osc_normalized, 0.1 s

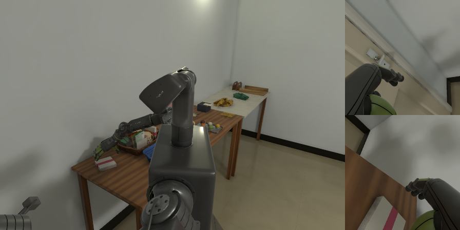R 478 -584 89, 23 -29 -93, 77 64 0, 96, tips 15 -21 118, 21 115 119, 4 115 120, -12 116 117, -28 113 96. L 467 293 306, 18 0 -98, -98 0 -18, 96, tips 15 9 124, 24 -103 125, 7 -103 125, -9 -40 66, -21 -39 59. Base. Camera 18 586 830, 5 -93 -36, -100 -6 2

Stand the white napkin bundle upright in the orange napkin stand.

[0.023, -0.003, -0.071, 0.000, 0.001, -0.014, -1.00, 0.000, 0.000, 0.000, 0.000, 0.000, 0.000, 0.000, 0.000, 0.000, 0.000, 0.000, 0.000, 0.000, 0.000, 0.000, 0.000, 0.000, 0.000, 0.000, 0.000, 0.000, -1.00, 0.000, 0.000, 0.000, 0.000, 0.000, 0.000, 0.000, 0.000, 0.000, 0.000, 0.000, 0.000, 0.000, 0.000, 0.000, 0.000, 0.000, 0.000]
